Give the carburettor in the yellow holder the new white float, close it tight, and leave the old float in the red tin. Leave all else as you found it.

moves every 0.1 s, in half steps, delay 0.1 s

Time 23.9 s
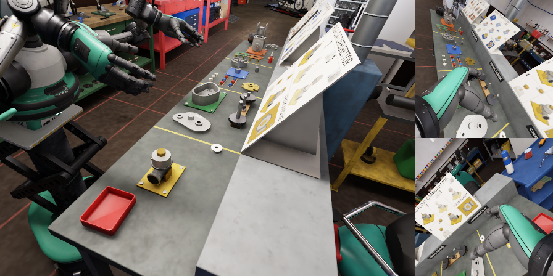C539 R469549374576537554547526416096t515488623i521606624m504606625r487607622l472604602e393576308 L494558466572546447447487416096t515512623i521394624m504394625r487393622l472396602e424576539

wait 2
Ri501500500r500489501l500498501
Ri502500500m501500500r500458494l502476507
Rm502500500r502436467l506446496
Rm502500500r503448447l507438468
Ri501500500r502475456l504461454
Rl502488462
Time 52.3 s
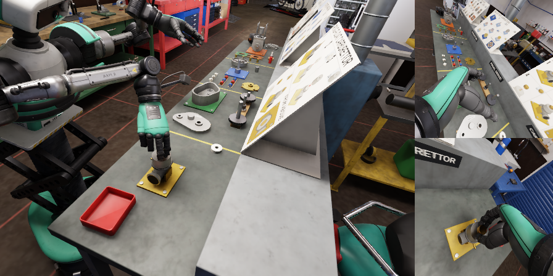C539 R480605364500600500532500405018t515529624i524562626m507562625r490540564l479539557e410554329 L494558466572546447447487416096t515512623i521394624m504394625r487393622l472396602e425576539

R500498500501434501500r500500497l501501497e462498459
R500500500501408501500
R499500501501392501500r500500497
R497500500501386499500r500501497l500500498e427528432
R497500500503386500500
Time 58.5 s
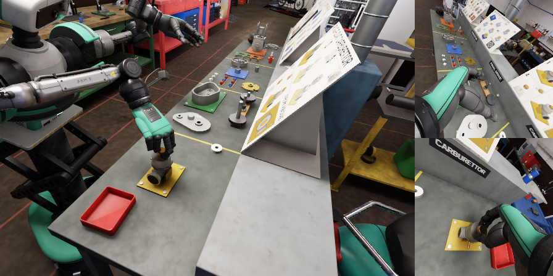C539 R480605364499600500586501450017t516530624i523562625m506563625r490540559l479540553e396557314 L494558466572546447447487416096t515512623i521394624m504394625r487393622l472396602e424575539

R499500501503388500500
R500500500503390500500
R500500500503394500500t499514496r500501499l500501499
R500500500504396499500
R501500499503396500500
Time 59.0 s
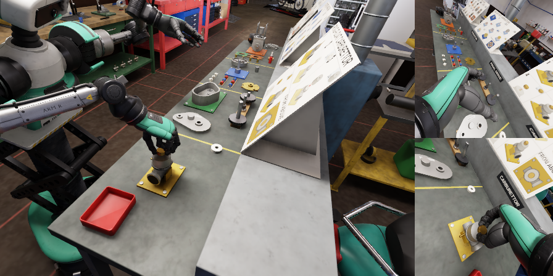C539 R480605364499600499590501544017t515530624i524561625m506563625r490541557l478542552e389567307 L494558466572546447447487416096t515512623i521394624m504394625r487393622l472396602e424575539

R503500500503402500500i499493498r500501499
R503496500503436500500
R503494500
R501494501
R501494501
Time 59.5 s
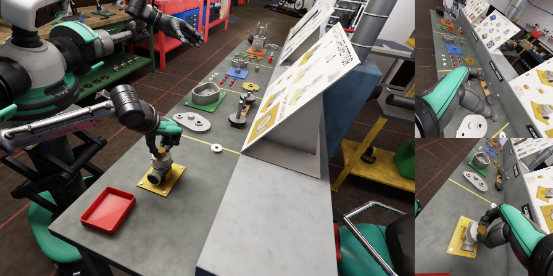C539 R480605364499600500553500585017t516529624i524561626m506563625r490542556l478542551e394571310 L494558466572546447447487416096t515512623i521394624m504394625r487393622l472396602e424575539

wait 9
Rt498515496
R501496501501508499500t499508498i499496499m500497499
R501500501501524499500t501500500i500499500m500499500
R500502500500548500500t500499500i500501500m500501500
R500502500499574501500t500499500i500502500m500502500
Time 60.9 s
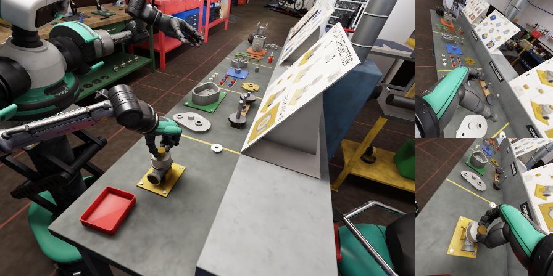C539 R480605364500600501562500578019t516527625i524561626m506563625r490542556l478542551e392570308 L494558466572546447447487416096t515512623i521394624m504394625r487393622l472396602e424575539

R499502501499592501500t500499500i500503500m500503500
R499500501499598499500t500498500i500503500m500503500
R499498501499598499500t500495500i500507500m500505500r500500503l501498502
R500498503499598499500t500497500r500499504l500499503e521464518
R501498501499598499500r500497504l501498505
